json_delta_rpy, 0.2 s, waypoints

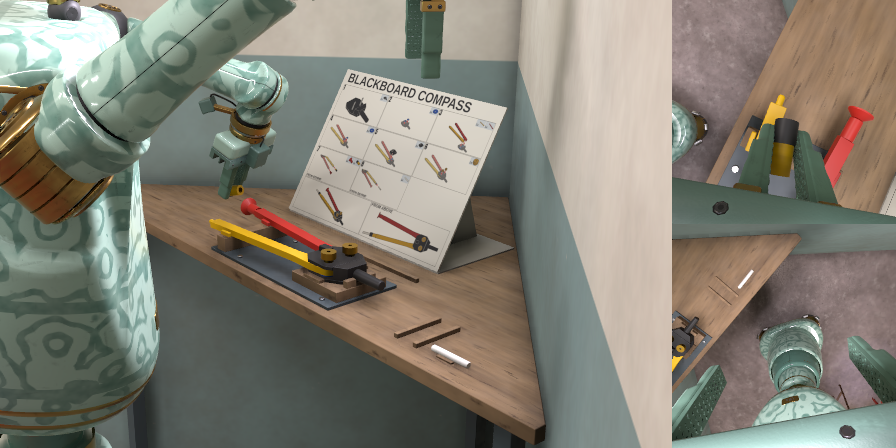R 472 -85 444, 0 0 -100, -10 -100 0, 110. L 287 502 109, -24 32 -92, 73 68 4, 19. Base. Camera 169 -1223 662, 17 93 -34, 98 -17 0

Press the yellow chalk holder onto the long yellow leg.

{"right": {"position": {"x": 0.2, "y": -0.2, "z": -0.1}}, "left": {"position": {"x": -49.2, "y": 40.8, "z": -4.5}, "rotation": {"roll": 6.9, "pitch": 9.0, "yaw": -5.8}, "grip": 0.09}, "base": {"forward": 0.0, "left": 0.1, "turn_left": 0.0}}
